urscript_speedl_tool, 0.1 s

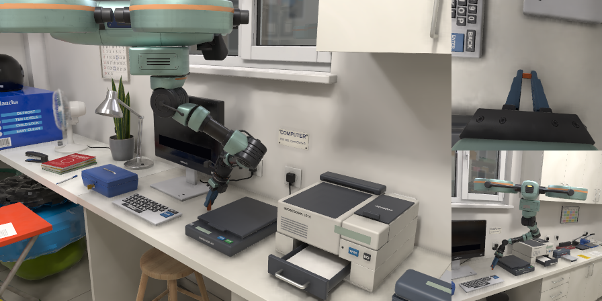R -68 648 1540, -33 88 34, 72 0 70, 17. Camera 685, 0 26 96, 100 0 0

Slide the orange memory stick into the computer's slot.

speedl(in_tool([0.079, -0.004, 0.005, -0.25, 0.01, 0.49]), a=5)
rq_move(255)
